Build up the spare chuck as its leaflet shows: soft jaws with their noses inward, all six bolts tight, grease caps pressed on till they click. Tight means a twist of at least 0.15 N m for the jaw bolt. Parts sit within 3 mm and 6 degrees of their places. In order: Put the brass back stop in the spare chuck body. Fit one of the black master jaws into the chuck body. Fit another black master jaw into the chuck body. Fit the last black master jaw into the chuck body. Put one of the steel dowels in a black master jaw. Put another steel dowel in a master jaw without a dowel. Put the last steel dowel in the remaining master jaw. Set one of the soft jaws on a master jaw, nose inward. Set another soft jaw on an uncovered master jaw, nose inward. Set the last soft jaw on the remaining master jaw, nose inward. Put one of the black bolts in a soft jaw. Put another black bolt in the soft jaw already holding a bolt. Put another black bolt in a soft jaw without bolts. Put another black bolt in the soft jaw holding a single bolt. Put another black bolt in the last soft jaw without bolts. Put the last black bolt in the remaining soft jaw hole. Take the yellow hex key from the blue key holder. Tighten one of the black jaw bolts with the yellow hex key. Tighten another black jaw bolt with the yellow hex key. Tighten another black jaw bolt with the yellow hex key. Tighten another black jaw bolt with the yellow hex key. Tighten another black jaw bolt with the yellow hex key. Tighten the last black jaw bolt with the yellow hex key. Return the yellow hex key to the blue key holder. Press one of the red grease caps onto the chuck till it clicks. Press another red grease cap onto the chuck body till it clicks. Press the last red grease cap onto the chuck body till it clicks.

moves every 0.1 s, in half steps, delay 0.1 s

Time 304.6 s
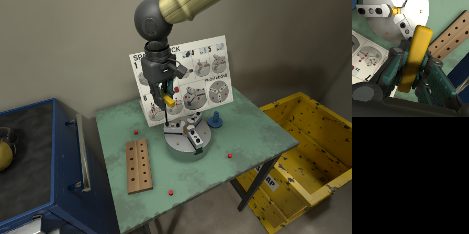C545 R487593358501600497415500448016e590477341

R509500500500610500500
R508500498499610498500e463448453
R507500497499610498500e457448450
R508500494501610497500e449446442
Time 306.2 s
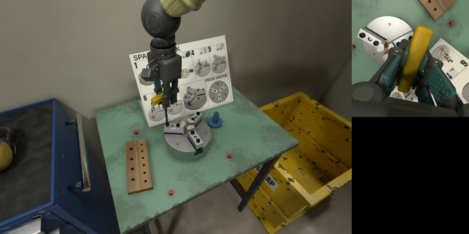C545 R490591358499600499426500567016e579459324

R493500503500384500500e543558555
R491502500500384500500e536556549
R490500498500384500500e530554546
R491500495502384499500e526552541
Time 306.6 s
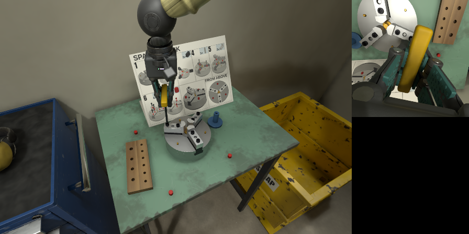C545 R488591358501600498401500486016e589471336

R493500494502386499500e521548536
R495500494499390498500e519544531
R494498492499390498500e517542527
R496500491502388499500e518540525
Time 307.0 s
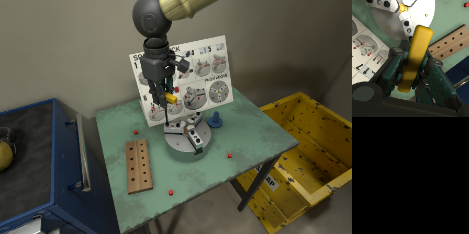C545 R487591357502600498446500416016e594482344

R498500492502388499500e519538522
R500500491500390500500e518538520
R502500490499390498500e520536519
R505500491501390497500e519534518
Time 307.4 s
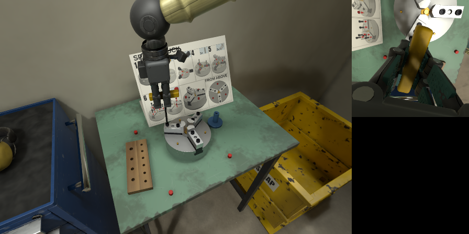C545 R486591356502600500526499403016e598490349

R506500493502390499500e518534516
R505500496500392500500e522532514
R507500497499394498500
R507500497499396498500e521532512
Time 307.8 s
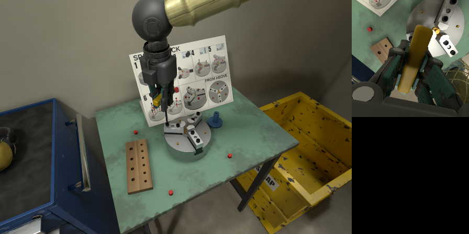C545 R487591354502600501589499454016e602498353

R505498497500396500500e522536514
R507498501502396499500
R508500503502402499500e518526509
R504500500500438500500
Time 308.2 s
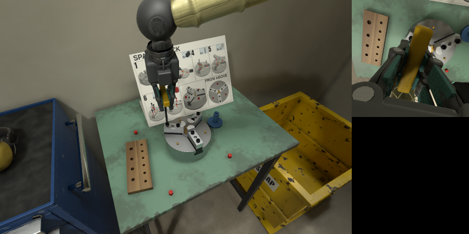C545 R489591354500600502595499530016e606504355

R500500500500478500500
R498498501500496500500
hold
hold
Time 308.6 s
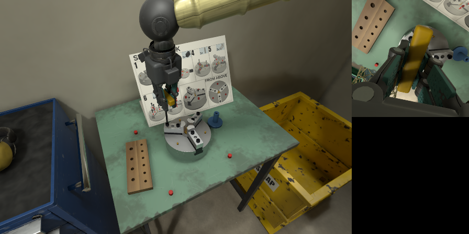C545 R489591355500600501583500555016e607507356

R501504497
R501508497
R499510498
R497508499500506500500
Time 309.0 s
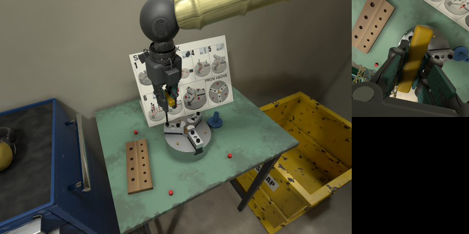C545 R490592354500600501583500555016e607507356

R496506497500542500500
R494504496498582501500e489482494
R492500497498600501500
R492500497500602500500e481474491
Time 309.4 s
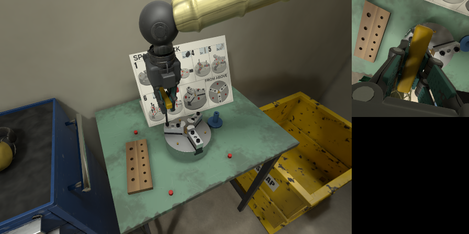C545 R489593354500600501596500527016e606505356

R493500499500604500500
R492500502498606501500e482472489
R492500502498608501500e479472488
R493500503500606500500e481470487
